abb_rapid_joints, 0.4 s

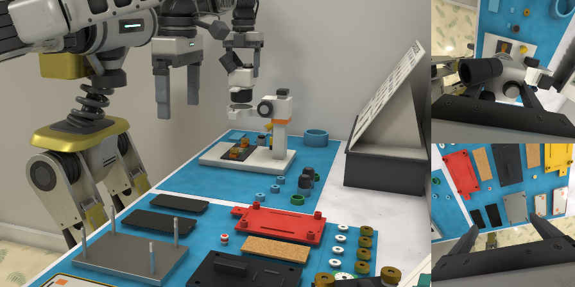R joints 94 68 -77 114 -81 105 -132, 381 -300 1037, 0 0 -100, 0 -100 0, 110. L joints 125 72 -113 131 104 -91 148, 320 267 1015, 2 0 -100, 100 1 2, 68. Torso joints 401. Base. Camera 723 -1021 1211, -34 89 -30, 93 36 1
T_ROB_R: MoveAbsJ [94.0,68.1,-76.5,114.3,-81.4,105.0,-132.5], vmax, fine, tool0;
T_ROB_R: g_MoveTo 110.0;
T_ROB_L: MoveAbsJ [125.1,71.5,-112.9,131.2,104.1,-90.8,148.1], vmax, fine, tool0;
T_ROB_L: g_MoveTo 67.8;
Set_torso [401.3];
Set_base [0.0,0.0,0.0];

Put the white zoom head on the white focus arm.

T_ROB_R: MoveAbsJ [93.9,68.3,-76.5,114.4,-81.4,104.9,-132.5], vmax, fine, tool0;
T_ROB_L: MoveAbsJ [124.0,71.5,-113.2,131.5,103.3,-89.8,148.4], vmax, fine, tool0;
T_ROB_L: g_MoveTo 58.5;
Set_base [-0.1,0.1,0.0];
